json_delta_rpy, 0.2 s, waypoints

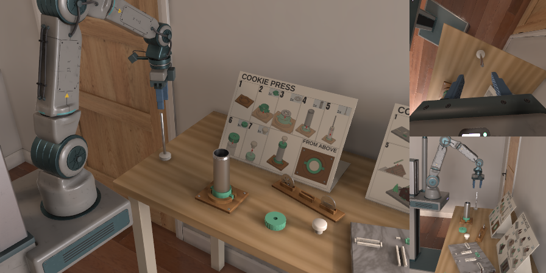R 469 43 234, -1 0 -100, 82 57 -1, 59. Base. Camera -410 -952 887, 63 58 -52, 67 -74 -3

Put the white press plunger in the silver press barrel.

{"arm": {"position": {"x": 2.9, "y": 15.7, "z": -12.9}, "rotation": {"roll": -0.1, "pitch": 0.0, "yaw": 5.1}}}
